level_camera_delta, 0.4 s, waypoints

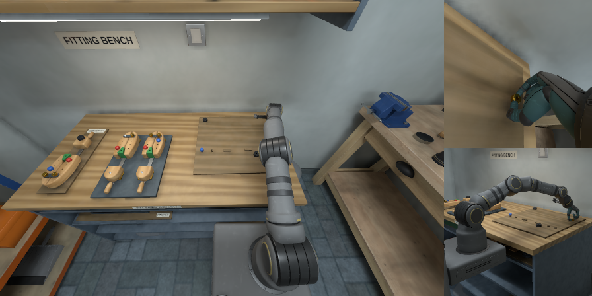R 270 608 686, 0 100 0, 41 0 91, 6, tips 15 25 90, 15 50 92, 5 37 58. Base. Head 0 49. Camera 623, 0 76 65, 100 0 0

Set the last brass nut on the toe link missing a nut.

R463456485500477500494t501504499i501495498m500500496
